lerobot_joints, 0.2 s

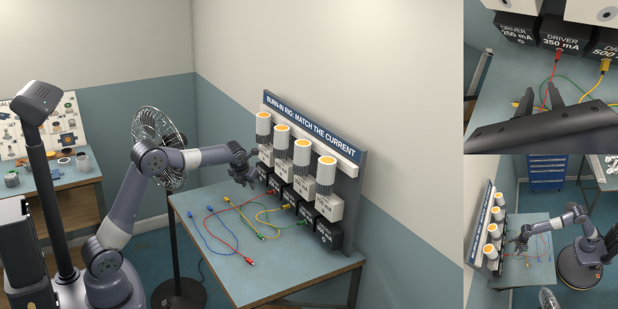R joints -8 38 61 13 56 -29, 673 130 978, 40 25 -88, 53 -85 0, 31. Torso joints 394. Base. Camera -15 -1159 1901, 38 80 -47, 90 -43 -1
{"j1.pos": -8.1, "j2.pos": 37.8, "j3.pos": 60.6, "j4.pos": 13.1, "j5.pos": 56.2, "j6.pos": -28.7, "grip.pos": 28, "t1.pos": 393.8, "forward.pos": 0.0, "left.pos": 0.0, "turn_left.pos": 0.0}

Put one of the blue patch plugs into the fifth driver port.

{"j1.pos": -6.6, "j2.pos": 34.2, "j3.pos": 66.6, "j4.pos": 20.6, "j5.pos": 54.9, "j6.pos": -43.2, "grip.pos": 28, "t1.pos": 393.8, "forward.pos": 0.1, "left.pos": 0.0, "turn_left.pos": 0.0}
